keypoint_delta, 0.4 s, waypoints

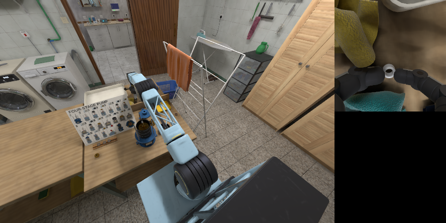R -350 818 975, -7 99 10, -17 -11 98, 12, tips 0 -20 158, 30 125 157, 0 15 160, -30 127 155. Base. Camera 1631, 0 73 68, 100 0 0

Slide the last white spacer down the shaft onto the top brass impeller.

R501486500498499510502502487t500505498i500490508m500492496r500490508 B500500500
